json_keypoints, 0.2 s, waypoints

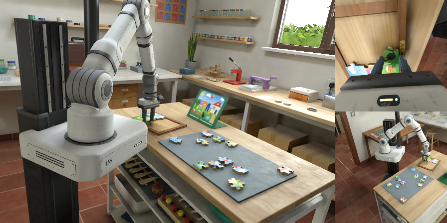R -36 514 34, 0 0 -100, -29 -96 0, 43. Base. Camera 617 -569 507, -42 85 -31, 88 47 8
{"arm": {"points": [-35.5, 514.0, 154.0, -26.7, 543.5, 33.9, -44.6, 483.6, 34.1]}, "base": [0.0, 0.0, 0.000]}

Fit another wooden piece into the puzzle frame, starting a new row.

{"arm": {"points": [-35.6, 514.1, 151.8, -28.2, 538.9, 31.7, -43.2, 488.4, 31.9]}, "base": [0.1, 0.0, 0.000]}
